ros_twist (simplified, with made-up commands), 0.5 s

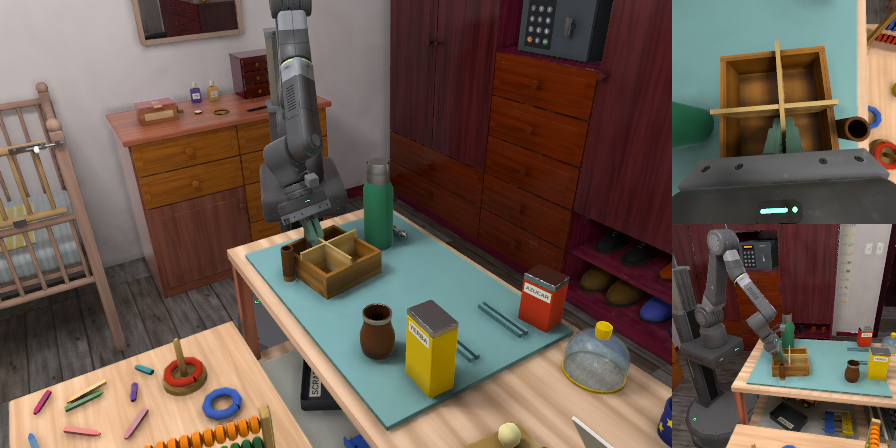R 555 -2 849, 44 26 -86, 50 -87 0, 5. Camera 1601 -97 1468, -87 11 -47, 15 99 -4

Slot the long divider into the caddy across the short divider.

twist: {linear: {x: -0.001, y: -0.001, z: -0.004}, angular: {x: -0.01, y: 0.00, z: 0.00}}
gripper: {position: 0.045}
